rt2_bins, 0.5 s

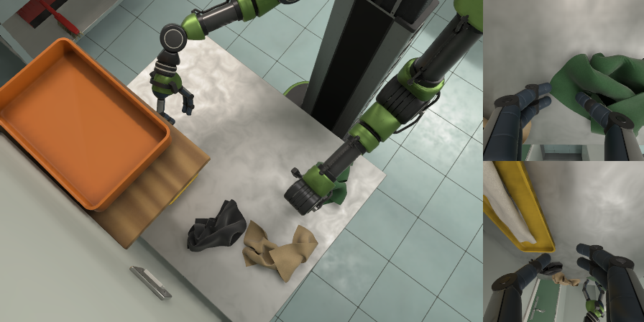R 482 -264 955, 21 45 -87, -98 9 -19, 38, tips 0 -28 146, 12 28 147, -12 28 146. L 399 187 849, 3 0 -100, -99 13 -3, 36, tips 0 27 146, 12 -26 147, -12 -26 147. Base. Camera 729 210 2141, -21 -19 -96, -66 75 0

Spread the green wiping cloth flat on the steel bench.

0 96 157 132 190 141 145 174 128 128 128 128 128 128 128 128 128 128 128 121 128 130 127 183 128 128 128 128 128 128 128 128 128 128 128 128
